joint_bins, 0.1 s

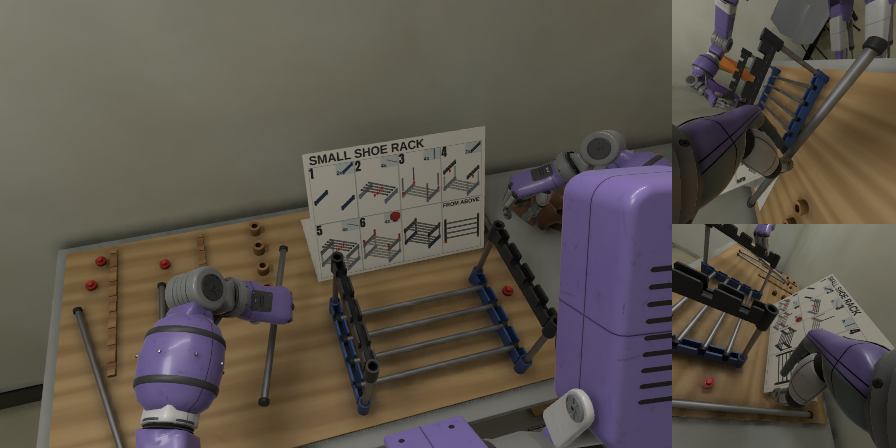R joints 105 51 -64 75 105 -78 -50, 583 -243 167, 0 0 -100, 34 94 -1, 11, tips 15 28 124, 15 65 126, 7 43 74, -10 40 66. L joints 80 76 -46 97 118 -76 -100, 481 321 147, 40 -8 -91, 27 96 3, 0, tips 15 -38 124, 16 -60 125, 7 -44 64, -10 -42 56. Torso joints 388. Base. Camera 18 352 982, 60 -19 -77, -26 -96 3

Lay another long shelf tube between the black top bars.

128 128 128 128 128 128 128 28 128 128 128 128 128 128 128 128 128 128 128 128 140 118 134 124 130 105 133 0 128 128 128 128 128 128 128 128 128 128 127 127 128 128 128 128
